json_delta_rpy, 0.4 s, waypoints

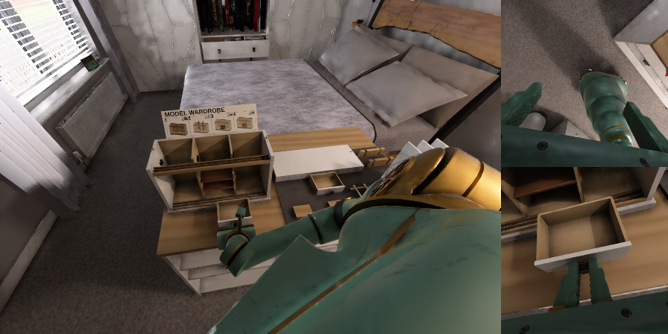R 361 -233 857, 60 -41 -69, -56 -83 0, 13. L 390 269 1133, 0 0 -100, 0 -100 0, 110. Base. Head -43 46. Camera 93 -55 1482, 51 -47 -72, -68 -73 0

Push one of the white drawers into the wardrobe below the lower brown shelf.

{"right": {"position": {"x": 40.0, "y": 33.2, "z": -11.3}, "rotation": {"roll": 0.3, "pitch": -0.4, "yaw": 0.5}, "grip": 0.00}, "left": {"position": {"x": 0.2, "y": -0.2, "z": 0.0}}, "base": {"forward": 0.0, "left": 0.1, "turn_left": 0.0}, "head": {"pan": 0.1, "tilt": 0.1}}
